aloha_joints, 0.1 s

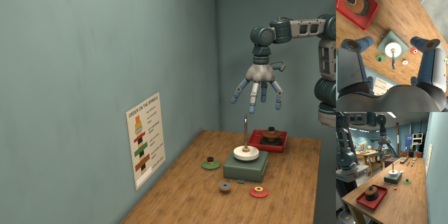R joints 29 -67 -1 99 1 79 -49, 471 126 280, 5 3 -100, 7 100 4, 156, tips 0 -74 158, 73 0 158, 0 102 153, -101 0 154. Torso joints 590. Base. Camera 217 1485 724, 41 -86 -32, -91 -41 -8
[0.500, -1.163, -0.018, 1.725, 0.013, 1.378, -0.852, 0.97, 0.000, -0.074, 0.158, 0.073, 0.000, 0.158, 0.000, 0.102, 0.153, -0.101, 0.000, 0.154, 0.590, 0.000, 0.000, 0.000]

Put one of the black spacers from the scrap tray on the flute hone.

[0.600, -1.168, -0.100, 1.818, -0.040, 1.325, -0.895, 0.97, 0.000, -0.073, 0.158, 0.073, 0.000, 0.158, 0.000, 0.101, 0.154, -0.101, 0.000, 0.154, 0.590, 0.000, 0.000, 0.000]
